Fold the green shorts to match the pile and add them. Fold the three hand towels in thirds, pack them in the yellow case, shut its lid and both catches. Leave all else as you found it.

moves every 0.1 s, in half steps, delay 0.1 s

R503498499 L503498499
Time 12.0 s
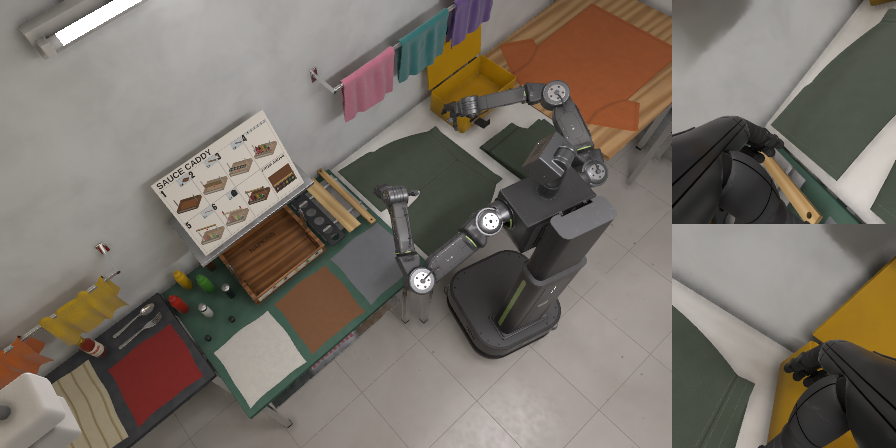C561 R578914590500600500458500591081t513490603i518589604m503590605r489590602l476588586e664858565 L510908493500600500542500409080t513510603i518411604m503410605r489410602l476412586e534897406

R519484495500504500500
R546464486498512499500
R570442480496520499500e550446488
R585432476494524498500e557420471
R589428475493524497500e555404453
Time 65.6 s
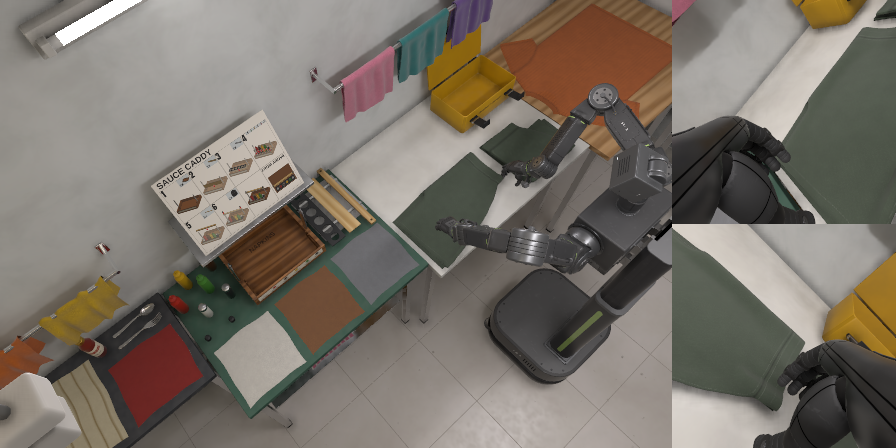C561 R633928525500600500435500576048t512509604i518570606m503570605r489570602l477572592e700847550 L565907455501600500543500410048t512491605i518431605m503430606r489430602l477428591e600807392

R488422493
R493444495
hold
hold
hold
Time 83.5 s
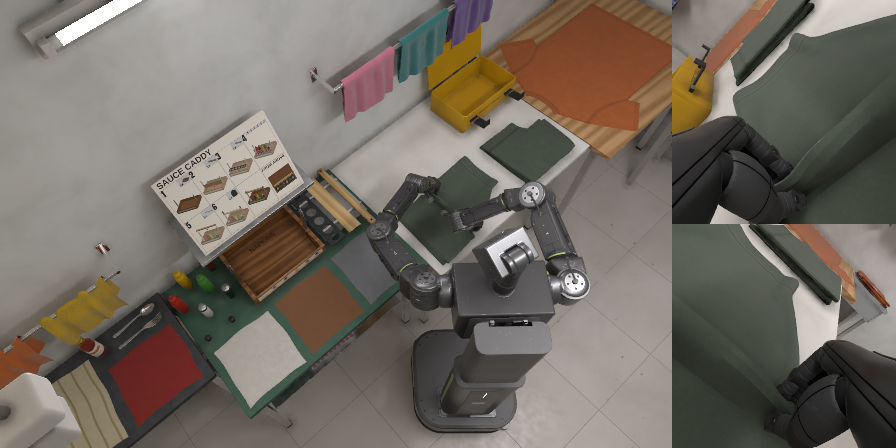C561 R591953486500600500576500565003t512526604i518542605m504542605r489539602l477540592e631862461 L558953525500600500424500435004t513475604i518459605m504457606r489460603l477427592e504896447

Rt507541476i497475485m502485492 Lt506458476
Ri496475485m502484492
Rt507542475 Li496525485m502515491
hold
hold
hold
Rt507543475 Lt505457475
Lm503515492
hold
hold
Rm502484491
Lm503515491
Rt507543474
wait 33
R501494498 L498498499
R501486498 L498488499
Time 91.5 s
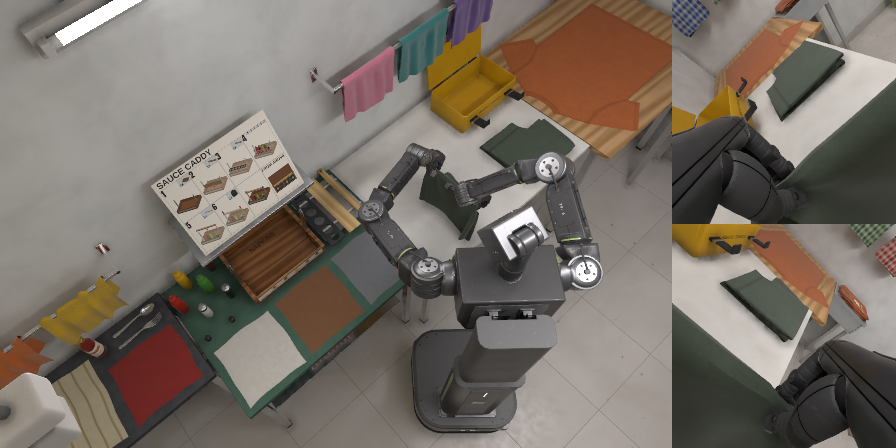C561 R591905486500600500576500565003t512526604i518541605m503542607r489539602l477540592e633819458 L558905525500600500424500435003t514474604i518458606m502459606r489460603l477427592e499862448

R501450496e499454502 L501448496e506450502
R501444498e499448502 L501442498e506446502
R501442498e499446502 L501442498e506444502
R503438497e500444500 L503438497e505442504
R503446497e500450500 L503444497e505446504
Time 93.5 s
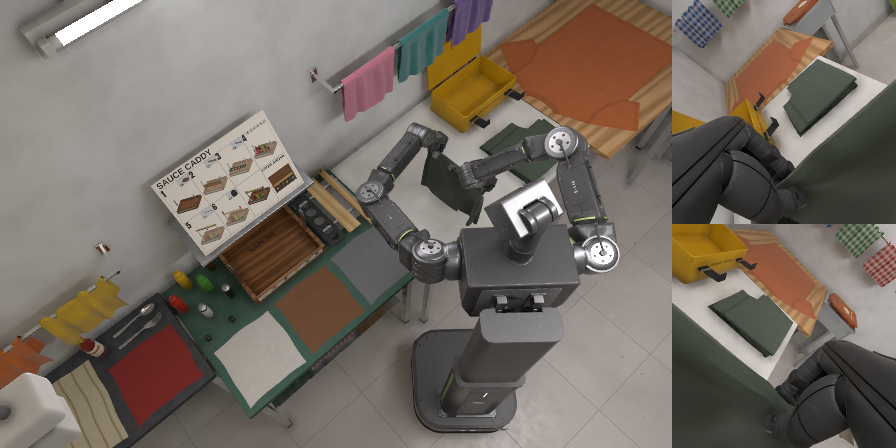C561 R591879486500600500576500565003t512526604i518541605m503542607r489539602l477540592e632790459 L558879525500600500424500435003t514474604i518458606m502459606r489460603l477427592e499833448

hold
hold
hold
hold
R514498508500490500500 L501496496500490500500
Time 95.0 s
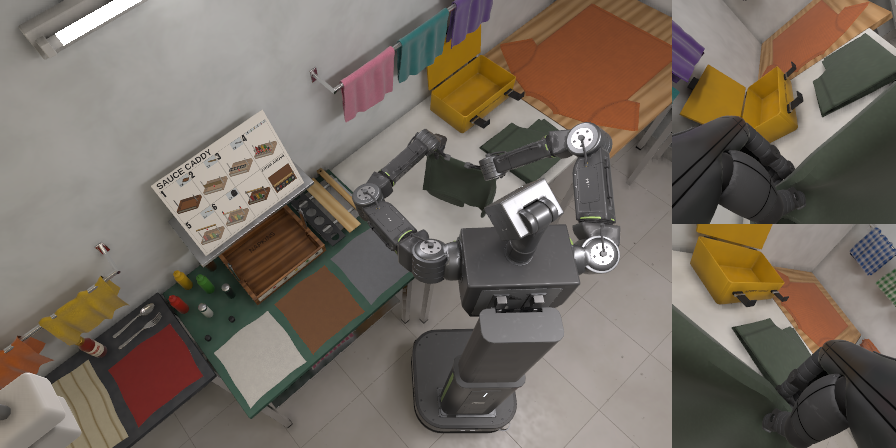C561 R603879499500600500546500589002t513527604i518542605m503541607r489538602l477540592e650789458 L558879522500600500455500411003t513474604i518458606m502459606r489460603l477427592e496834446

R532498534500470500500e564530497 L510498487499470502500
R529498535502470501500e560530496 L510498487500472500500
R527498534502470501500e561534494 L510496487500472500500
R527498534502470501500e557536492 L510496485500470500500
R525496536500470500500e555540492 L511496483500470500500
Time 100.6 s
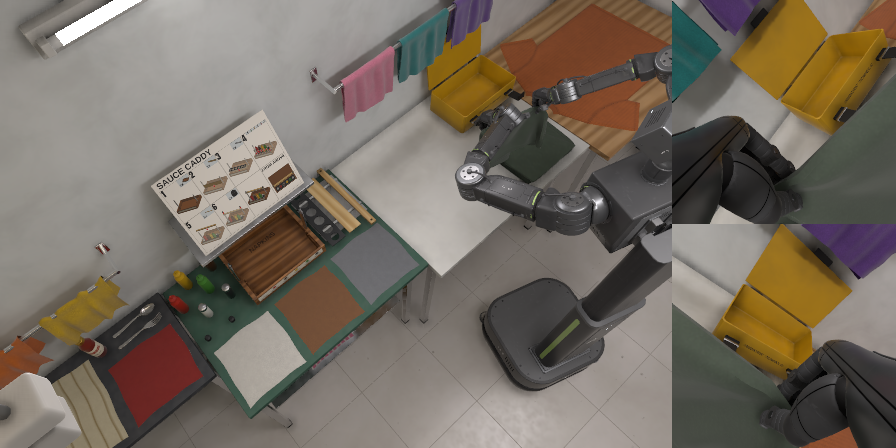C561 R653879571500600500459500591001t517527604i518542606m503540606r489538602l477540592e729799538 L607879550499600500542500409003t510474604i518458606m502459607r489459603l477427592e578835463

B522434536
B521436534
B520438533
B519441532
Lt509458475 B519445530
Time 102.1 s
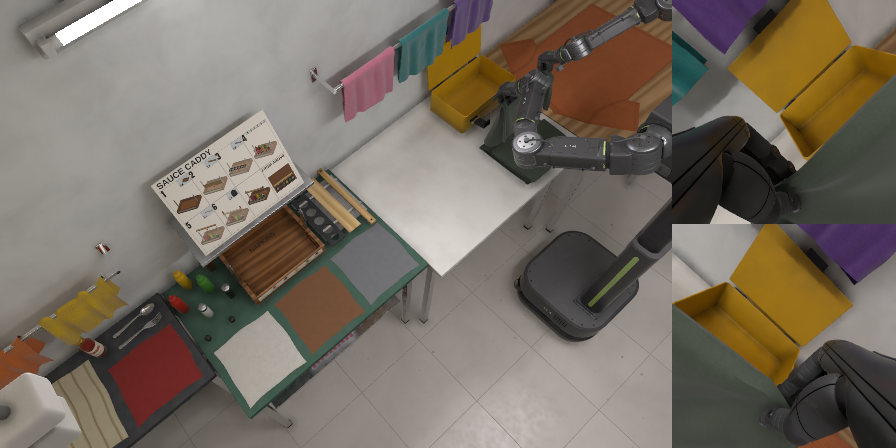C561 R666879615500600500435500576001t518528604i518543606m503539606r489538602l477540592e748798605 L627879582499600500565500424003t509474604i518458605m502458607r489460603l476427592e624835489

hold
hold
hold
hold
hold
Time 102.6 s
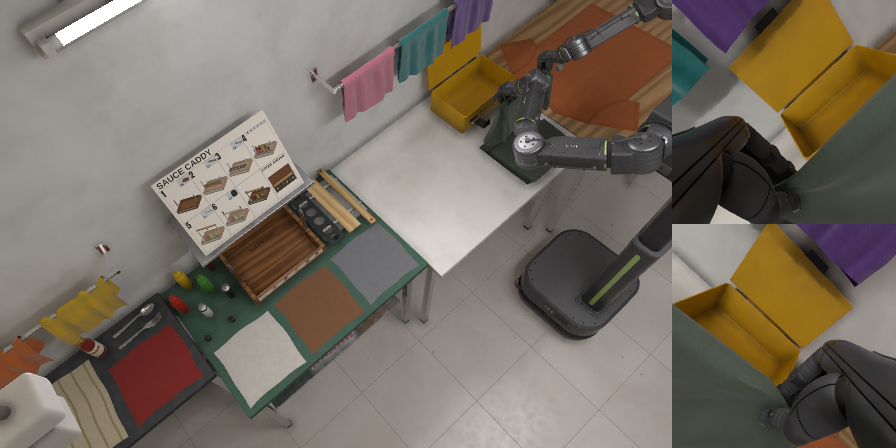C561 R665878614500600500434500575000t518528604i518543606m503539606r489538602l477540592e748799605 L627879581500600500566500425003t509474604i518458605m502458607r489460603l476427592e624835490

hold
hold
hold
hold
hold
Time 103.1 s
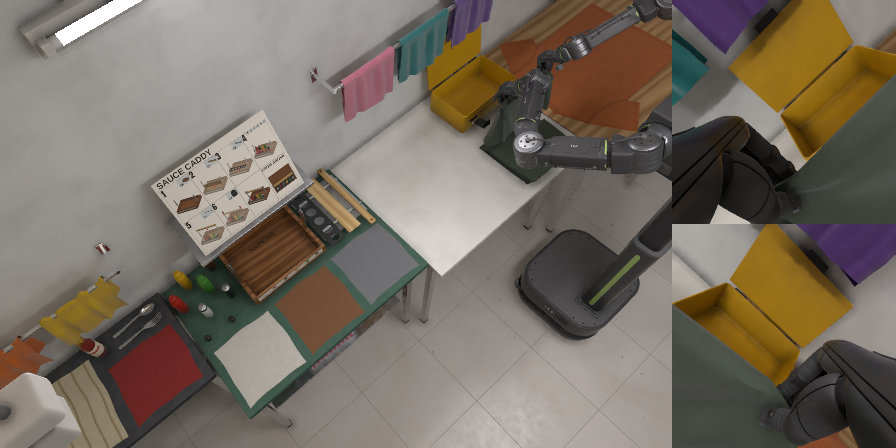C561 R665879615500600500434500575000t518528604i518543606m503539606r489538602l477540592e748799605 L627879582500600500566500425003t509474604i518458605m502458607r489460603l476427592e624835490

hold
hold
hold
hold
hold
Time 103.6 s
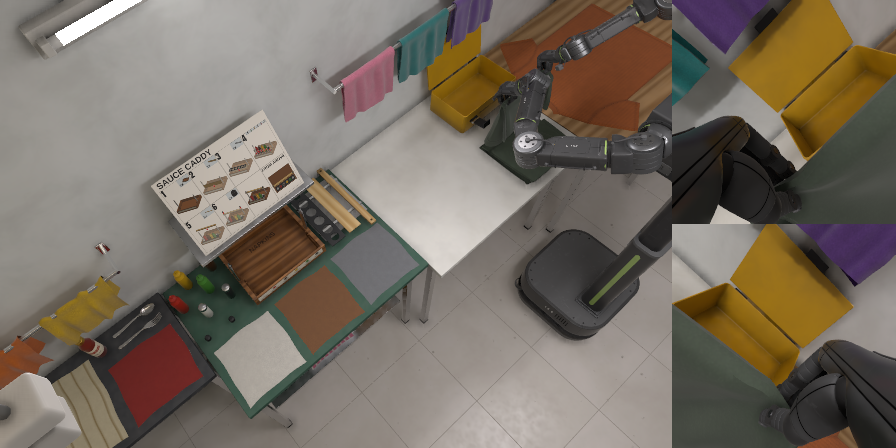C561 R665879615500600500434500575000t518528604i518543606m503539606r489538602l477540592e748799605 L627879582500600500566500425003t509474604i518458605m502458607r489460603l476427592e624835490

R496506511 L494504510
R488514525 L486512525
R481520538499502502500e481534499 L479518537500502500500
R481524538e485544500 L478522539
R489530522503502503500e495546502 L489528523504502501500
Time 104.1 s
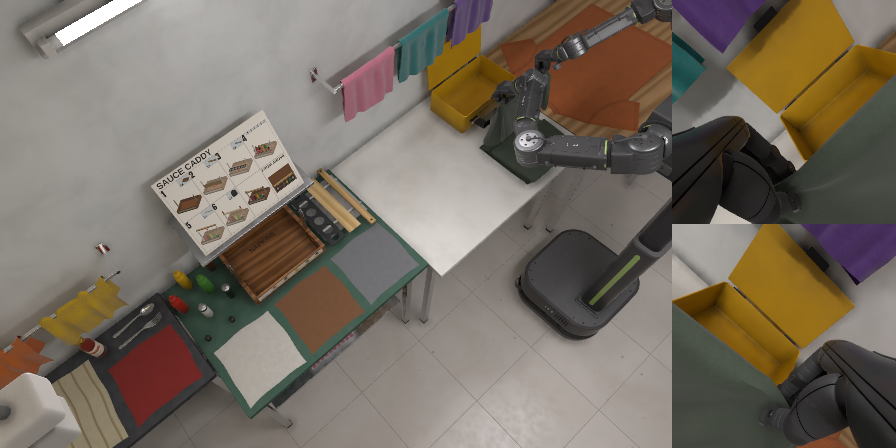C561 R663881619500600500435500576000t518528604i518543606m503539606r489538602l477540592e746803605 L625881586500600500565500424003t509474604i518458605m502458607r489460603l476427592e626836494

R504538501505500504500e497542503 L503536503505500504500
R515544484506500507500e503534503 L512542485507500505500
R520546478508500507500e503534503 L520544478509500506500
R524542473508500507500 L523540470510500508500
R527536470510500508500 L528536468510500508500
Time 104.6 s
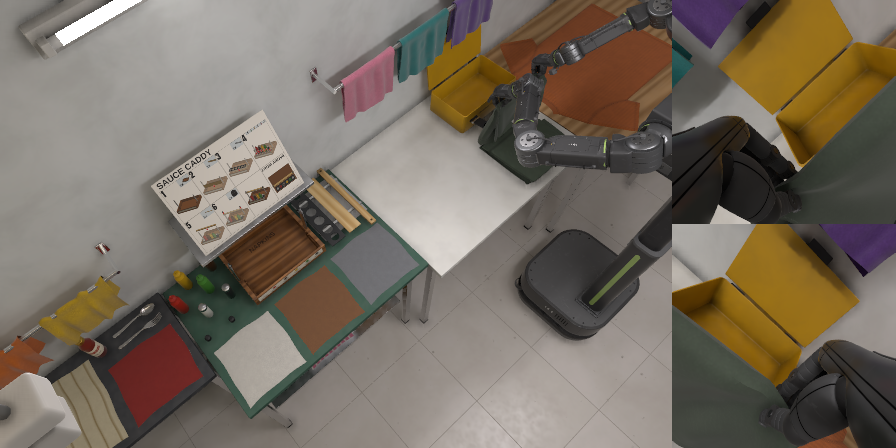C561 R664890619497600503435495576000t518528604i518543606m503539606r489538602l477540592e747810606 L625889586497600503565504424003t509474604i518458605m502458607r489460603l476427592e627841491

R530530467510500508500 L531532465510500508500
R532528463510500508500 L532530463510500508500
R533528461510500508500 L533528461510500508500
R533528461510500508500 L533528461510500508500
R533528461510500508500e514532501 L532528463510500508500
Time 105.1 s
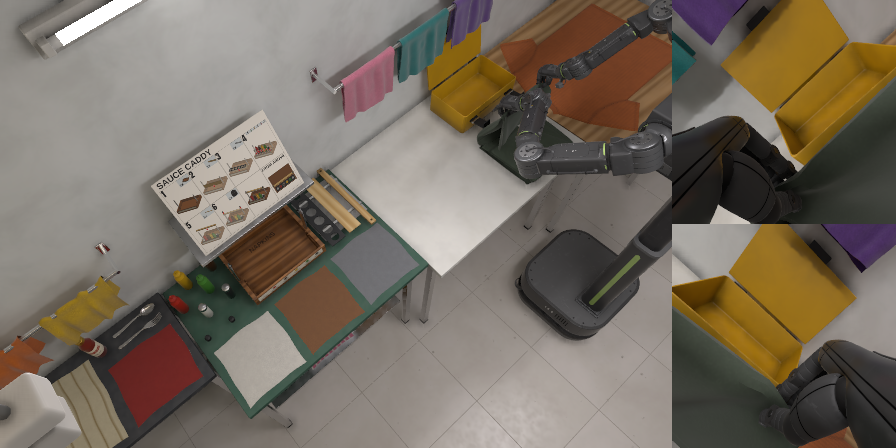C561 R669896613492599510435487575000t518528604i518543606m503539606r489538602l477540592e750815607 L630896580491599510564513425003t509474604i518458606m502458607r489460603l476427592e627845485

R532528463509500510500e511530500 L532528463510500508500
R532530463511500511500e509530499 L532528463510500508500
R532530463512500509500 L532528463512500509500
R534532464512500509500 L532532463512500509500e508524473
R532534463512500509500 L533534461512500509500e510526474
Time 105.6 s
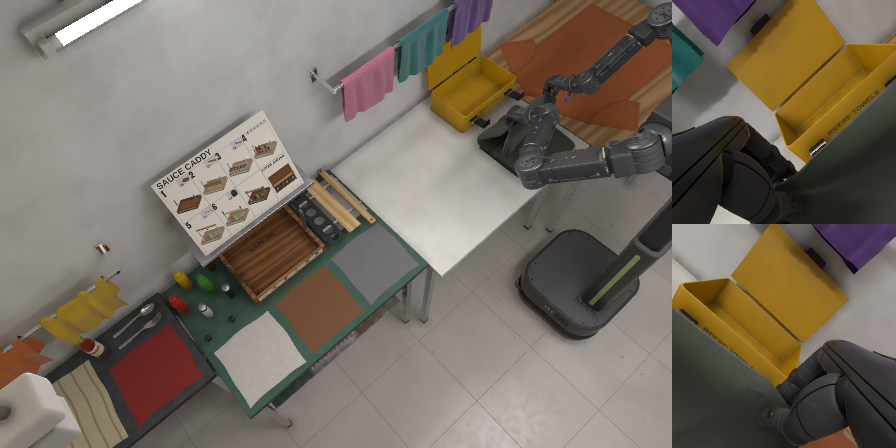C561 R675903605485597518437477574000t518528604i518543606m503539606r489538602l477540592e754823607 L637902573485597518563523426003t509474604i518458606m502458607r489460603l476427592e629852478

R533536461513500511500e516554493 L534536462513500510500e514526475
R533536461513500511500e523566490 L534536462513500511500
R534536462513500511500e531572487 L534536464513500511500
R534536464513500511500e533574483 L532538463513500511500
R534538464513500511500e534574479 L532536463513500510500
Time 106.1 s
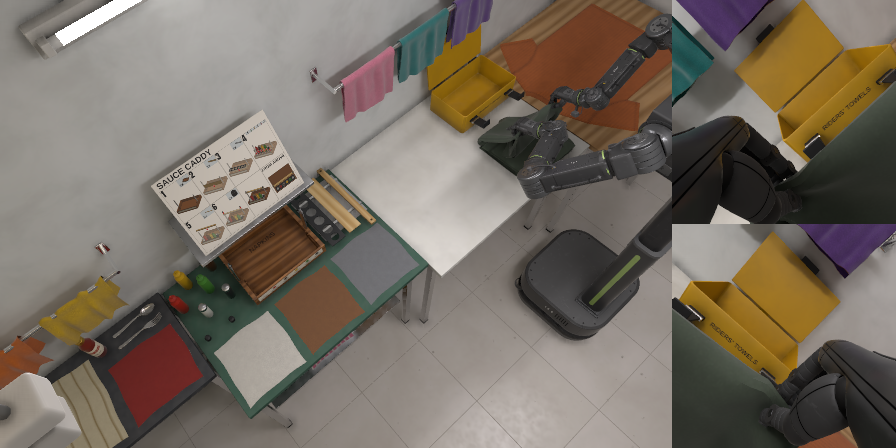C561 R682910598477594526439466571000t518529604i518543606m503539606r489538602l477540592e758836605 L643910566478594526561534428003t509474604i518458606m502458607r489460603l476427592e632858472

R534538464513500511500e534572475 L533538461513500510500
R532538463513500511500e534570473 L533536461513500511500
R531534465513500511500e531566469 L531536465513498511500e529534475
R523524475510500508500e522546477 L523526475510500508500e525528480
hold
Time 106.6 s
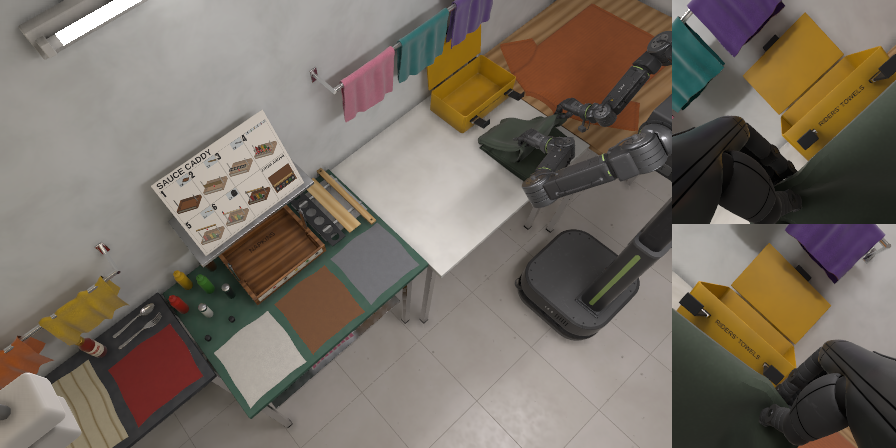C561 R688918591470589534442455568000t518529604i518543606m503539606r489538602l477540592e765849599 L650918559471589534558545432003t509474604i518458606m502458607r489460603l476427592e637864467

hold
hold
hold
hold
hold
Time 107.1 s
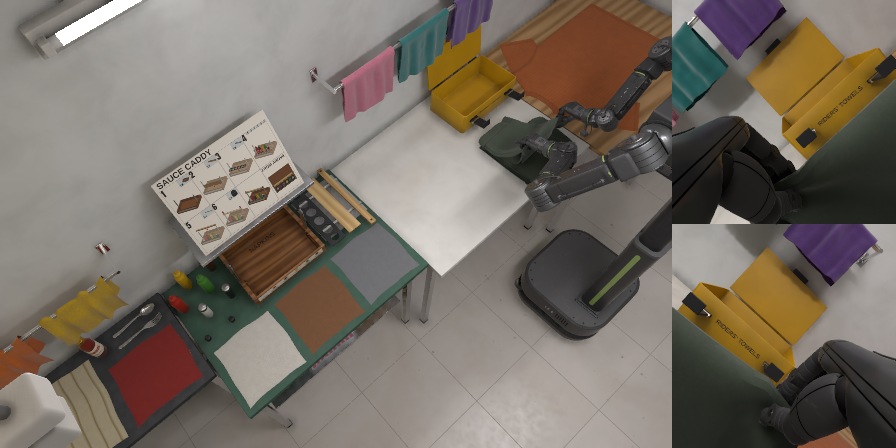C561 R689919591469588535443453567000t518529604i518543606m503539606r489538602l477540592e766850599 L650919558470588536557547433003t509474604i518458606m502458607r489460603l476427592e638865466

hold
L500498496
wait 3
L501498498
hold
hold
R508510490505500504500e513524488 L507508492505498504500e512514492
R515520484509500506500e527544474 L513518484508498507500e527528481
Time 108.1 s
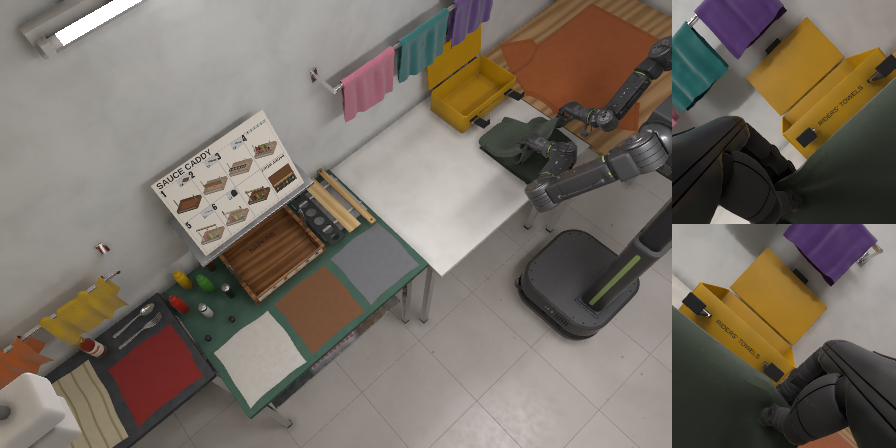C561 R689919591469588535443453567000t518529604i518543606m503539606r489538602l477540592e766850599 L650919558470588536557547432003t509474604i518458606m502458607r489460603l476427592e638865466

R521528478510500508500e538556463 L520526478510500508500e538536470
R522528477512500509500e540556460 L520528476512500509500e543536468
R523530475512500509500e536552458 L520530476512500509500e545536468
R522530477512500509500e531548459 L520530478512500509500e546534471
R520530476511500511500e527544459 L520530478512500509500
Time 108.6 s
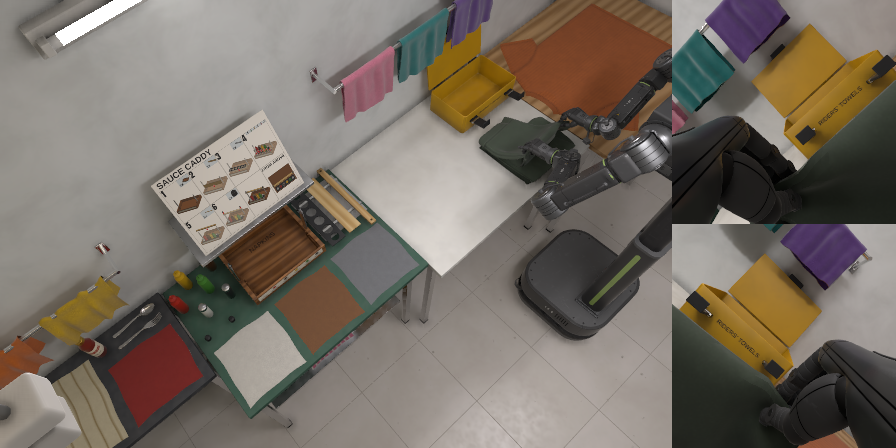C561 R693924587465584542445446564000t518529604i518544606m503539606r489538602l477540592e774862591 L654924554465584541554554436003t509474604i518457606m502458607r489460603l476427592e647873459

R520530476511500511500e525542458 L520530478511500511500
R520530476511500511500e523540458 L520530478511500511500m503516490e536522486
R522530477512500509500e521536457 L520530478512500509500e542524482
R522530477512500509500e520534456 L520530478512500509500e541522484
R522530477512500509500e518534455 L520530478512500509500e540522486
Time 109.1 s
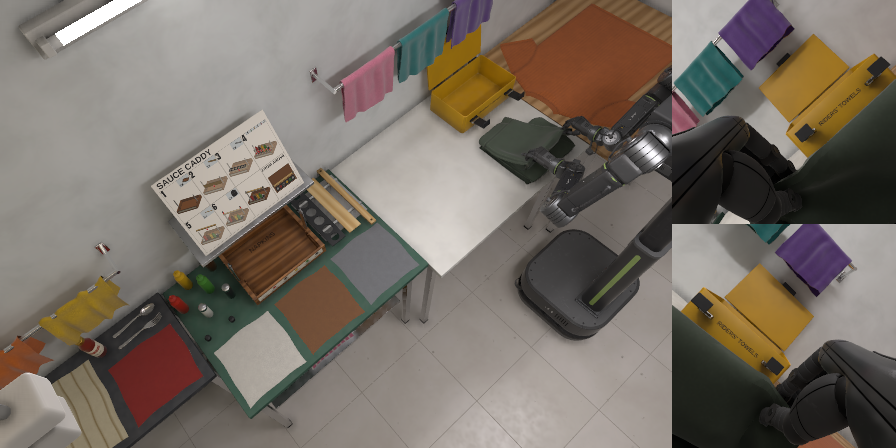C561 R696931582459578548450437559000t518529604i518544606m503540606r489538602l477540592e779870582 L657931550459578548550563441003t509473604i518457606m502458607r489460603l476427592e654877456

R520530476512500509500e516532455 L520530478512500509500e539520489
R520528478510500508500e515530457 L517530479512500509500e539518489
R520528478510500508500e513526458 L517528479510500508500e537516493
R520528478510500508500e511526457 L517528479510500508500e536516495
R520528478510500508500e510524454 L517528479510498508500e536516497
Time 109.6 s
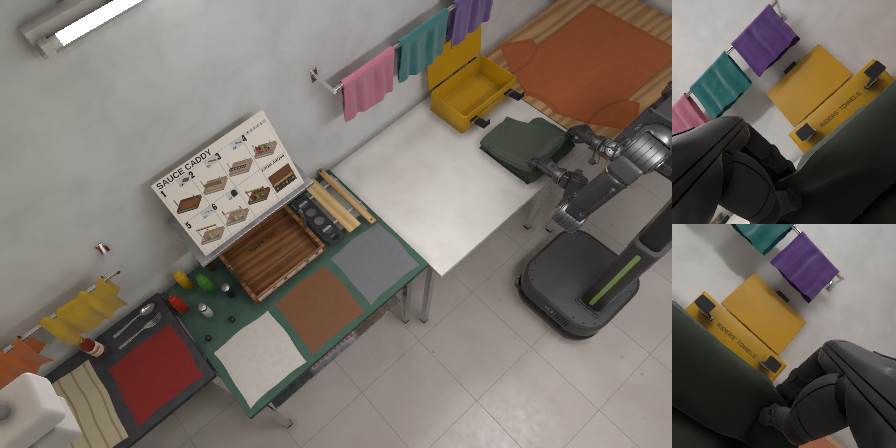C561 R700937578455571553454430554000t518529604i518544606m503540607r489538602l477540592e782876573 L661937546455571553546570446003t509473604i518457606m502458607r489460603l476427592e662881454

R519528480510500508500e510524454 L517528479510498508500i495527484e537514500
R520528478510500508500e508524452 L517528479510500508500e536514501
R519526480508500507500e508522454 L516526481508500507500e534512501
R513520484e505516465 L514520486
hold
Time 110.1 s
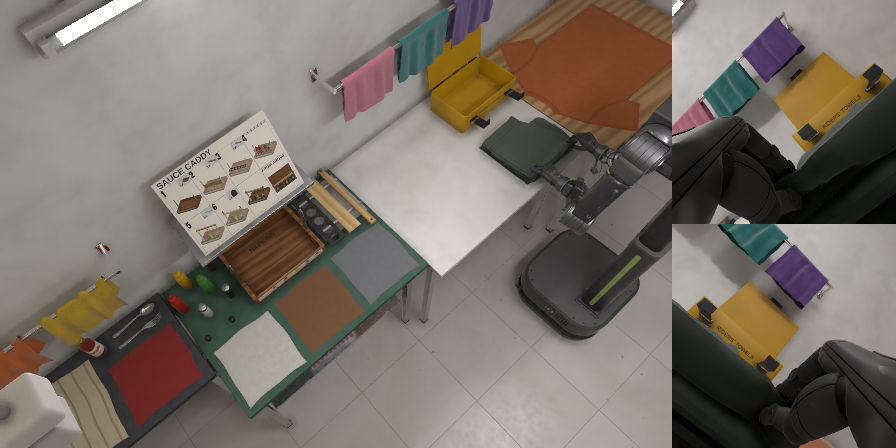C561 R704942574451565558458424550000t518529604i518544606m503540607r489538602l477540592e783881564 L664942542451565558542576450003t510473604i519457606m502458607r489460603l476427592e669884454

R503504497502500501500 L503504497502500501500
hold
hold
hold
hold
R501498498t501537478i496476486m502489492r500502501l499501500 Lt508462479i496524487m502513491r502504497l500501500
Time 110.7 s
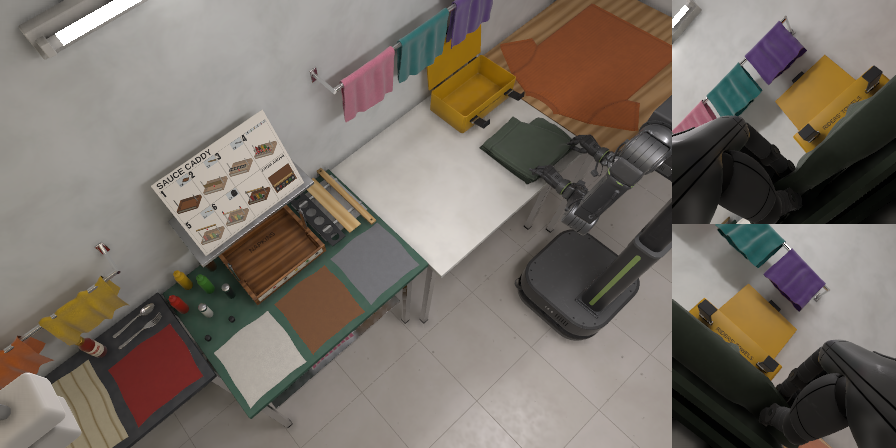C561 R704943574450564558458423549000t518529604i518544606m503540607r489538602l477540592e784881563 L665943542450564559542577451003t510473604i519457606m502458607r489460603l476427592e670884454

R500496500t498520491i499493496m501502496r499510501l498509501e507500494 L500498500t505479492i498508496m501501496r500494500l500502500e507502494
Rt495497499i499510499m500516498r499519501l498519501e510502491 L500496500t503501499i499489499m501488499r499484500l500507500e511502489
R502496501t495487501i499516500m501517499r500517500l500519500 L500494500t503510501i499484500m500486499r500484500l500508499e511502489
R501494498t495484501i499515498m501516499r501510499l501512499e512502492 L500494500t503513501i499483498m501486498r501487499e507500492
R500494500t497487501i500511499m500509500r501507499l501506499e511502489 L499494502t501511501m500490499r500495499
R500494500t499496500i500503499m500503500l501503499e511502487 L499494502t500504501i500497500m500495500r501495500
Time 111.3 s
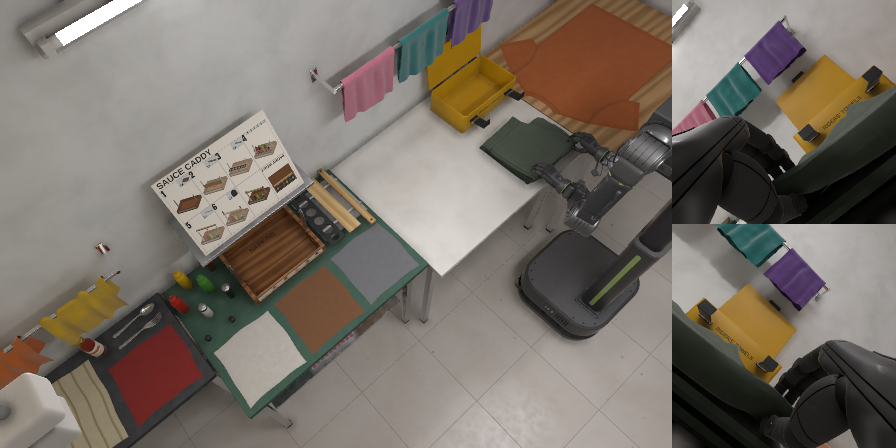C561 R704943574450564558458423549030t513518604i517560605m504560605r489557602l476560592e786882561 L664942542450564558542577451028t513481604i517439605m504441605r489442602l476437592e671884452

R500496500t500501500i500499501e511502489 L500494500t500501500m500499500
R500496500e511502489 L500494500
R500494500e510502491 L500494500t500499500
Re511502489 L500494500i500501500
R501494498 L500494500
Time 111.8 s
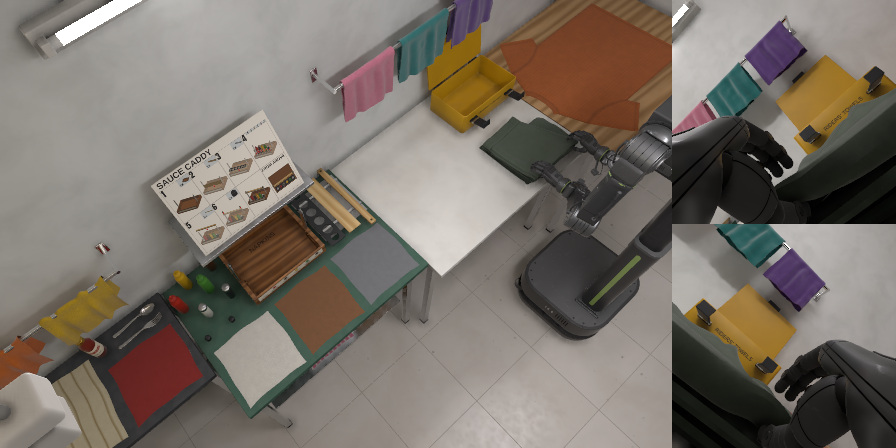C561 R704942574450564558458423549031t512518604i517561606m503562605r489561602l477563591e788882559 L664941542450564558542577451032t513483604i517438606m504439605r490438603l476437591e671884452

R500496500
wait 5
R500500500
hold
hold
hold
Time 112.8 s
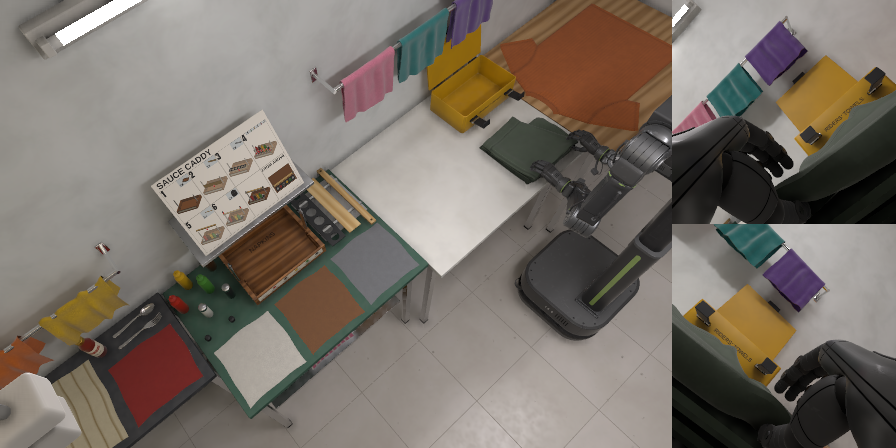C561 R704941574450564558458423549031t512518604i517561606m503562605r489561602l477563591e788882558 L664941542450564558542577451031t513483605i517439606m504439605r490438603l476437591e671884452

R505492493t500498500i500502499m500502500r500502500l500503500e512500492 L505492493t500502500i500498500m500498500r500498500l500498500
R510486487e520498487 L509486488
R516480483i500502500e527496485 L513480484
R516478483e527496485 L514478482e507496472
R516478483e529496486 L516478483e512496470
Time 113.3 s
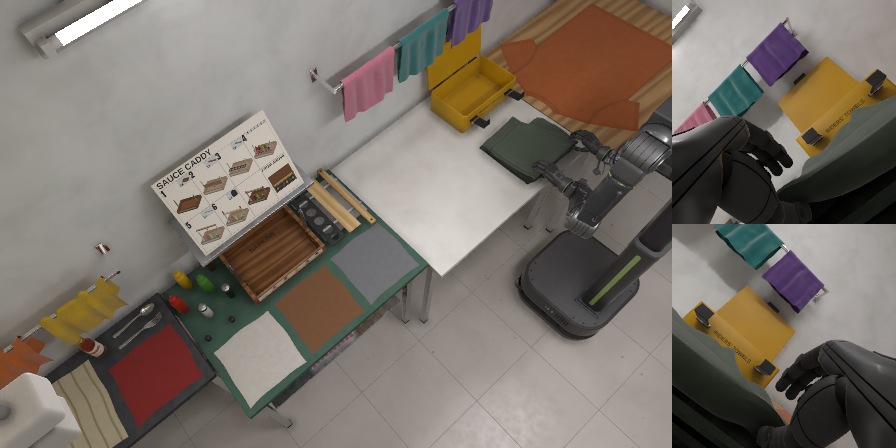C561 R705939573450564558458424549035t512516604i517563605m503563605r489563602l477566591e791882557 L665939541450564558542577451035t513484605i517437606m504437605r490437603l476435592e671883450

R514478482e527496485 L516478483e514498469
R514478482e527496485 L516478483
R516478483e526496484 L514478482
R515478484e526496484 L514478482
R512476485498500499500e528494483 L511476483498500499500
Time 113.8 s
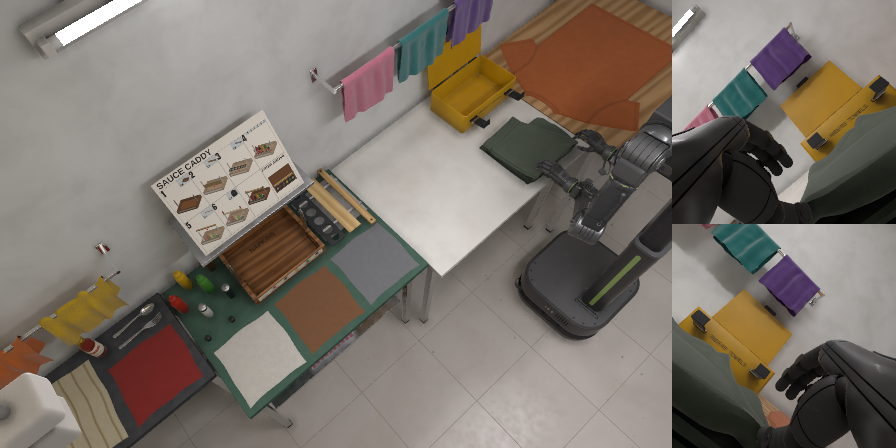C561 R708935569450564558458424549035t512516604i517563605m503564605r489563602l477566591e797881554 L668934537450564558542576451035t513484605i517437606m504437605r490436603l476435592e672883444

R505466493490502492500e536490486 L499466487488502493500
R496450500479500483500e540484497 L483452489478506485500
R489440506473500476500e538480508 L471440491469508479500
R486434509469500475500 L467434491468510477500
R483432510467500474500 L468432494467510476500
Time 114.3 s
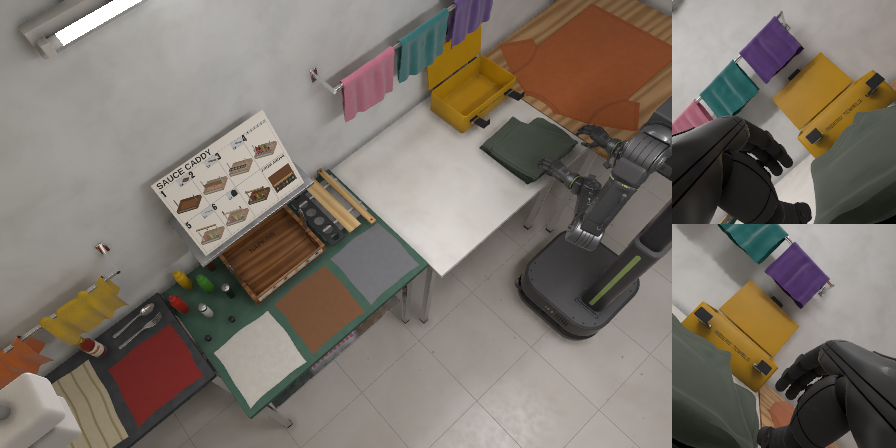C561 R708925569459577549450437559035t512516604i517563605m503564605r489563602l477566591e805878553 L666925534460577549547563439035t513484605i517437606m504437605r490436603l476435591e665877435

R483432510467500474500 L468434494467510476500
R484434509468498472500 L470434495466512478500
R484434509468498472500 L468434494464512477500
R486436509468498472500 L469436492464512477500
R486436509468500472500e464512514 L468436494465510475500
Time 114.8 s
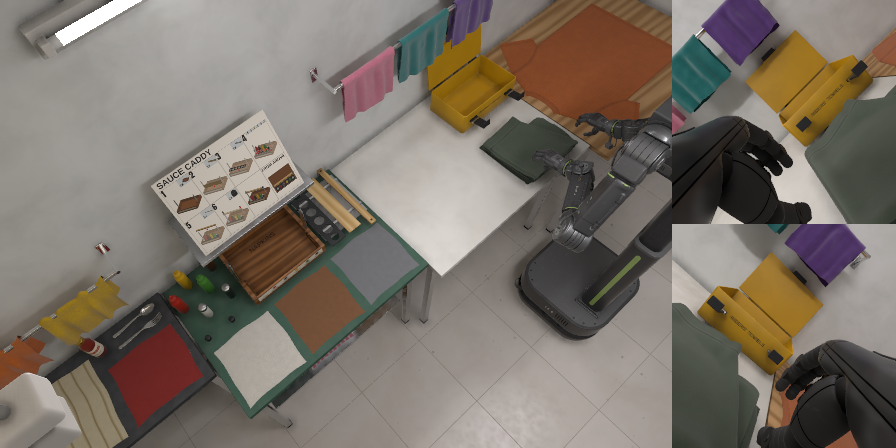C561 R705913570474592530441460570035t512516604i517563605m503564605r489563602l477566591e805876557 L660913533475592532551540424035t513484605i517437606m504437605r490436603l476435591e655870432

R482434508467498474500e451528483 L471438493465510475500
R476432506467498474500e424562377 L471438493465510475500
R476436506472498478500e379570267 L475444492468510479500e435448528
R493456506478500480500e350546217 L478452491473508481500e444450527
R507478505485502483500e354508255 L480458490476506484500e454458525
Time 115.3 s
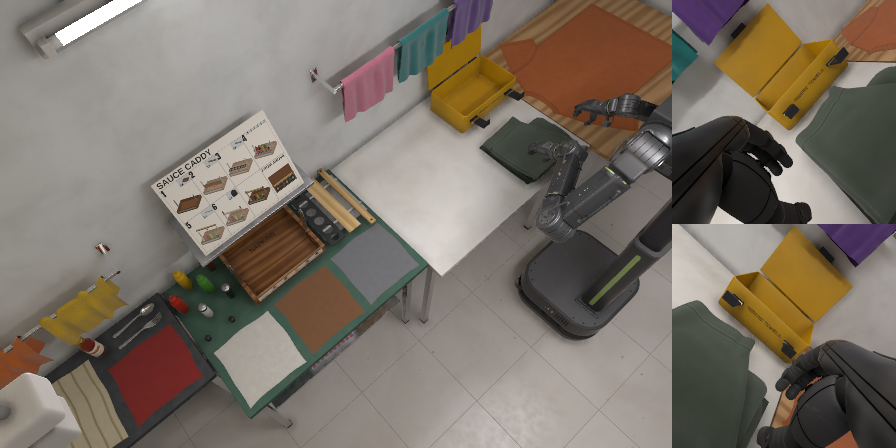C561 R700899572492599507435489575035t512516604i517563605m503564605r489563602l477566591e786887531 L654900531494600508549509413035t513484605i517437606m504437605r490436603l476435591e638858436

R513494501492502488500e394486344 L485470494484504487500
Re442486423 L494482500
L500492504494500498500
hold
hold
